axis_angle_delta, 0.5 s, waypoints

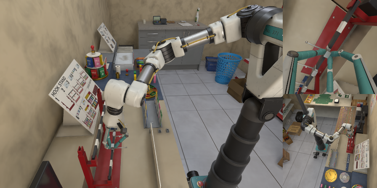R 640 31 160, 17 0 -99, 99 1 17, 6, tips 0 -18 198, 3 3 200, -5 3 199. Base. Camera 531 526 760, -5 -83 -55, -100 6 0

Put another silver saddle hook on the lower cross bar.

position: 0.0 0.0 -1.0; rotation: 0.29 -0.92 -0.27 0.1; gripper: 1.8; thumb: 0.0 1.8 -0.6; index: -2.5 -1.5 -1.4; middle: 2.3 -1.4 -1.2
base: 0.0 0.0 0.0
